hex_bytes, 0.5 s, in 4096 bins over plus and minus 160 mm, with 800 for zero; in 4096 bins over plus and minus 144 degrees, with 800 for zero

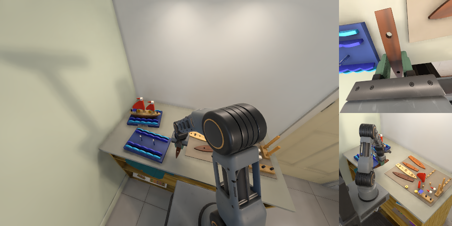R 64 651 357, 0 100 0, 96 0 -28, 29. Base. Camera 1555, 0 71 70, 100 0 0

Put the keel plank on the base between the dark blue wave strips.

81C25F6BF800801576FFB800800800
